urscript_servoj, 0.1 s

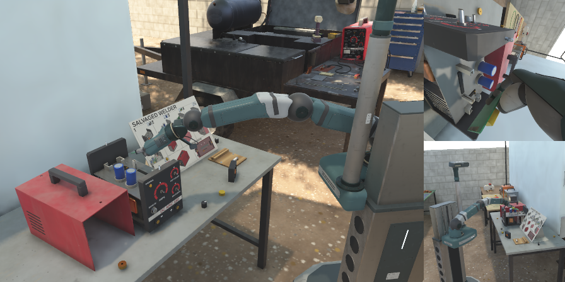R joints -85 64 39 16 -75, 165 864 237, 63 57 -52, -71 70 -10, 0, tips 7 51 119, 20 40 121, 3 54 127. Torso joints 568. Base. Camera -911 705 816, 89 -8 -46, -10 -99 -2
servoj([-1.4822, 1.1087, 0.6784, 0.2762, -1.3005])
rq_move(255)
set_thumb([0.007, 0.051, 0.119])
set_index([0.020, 0.040, 0.121])
set_middle([0.003, 0.054, 0.127])
set_torso([0.568])
set_base([0.000, 0.000, 0.0000])

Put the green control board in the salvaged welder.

servoj([-1.4827, 1.1145, 0.6850, 0.2636, -1.2999])
set_thumb([0.023, 0.087, 0.092])
set_index([0.018, 0.018, 0.104])
set_middle([0.006, 0.032, 0.114])
set_base([0.000, 0.000, 0.0001])
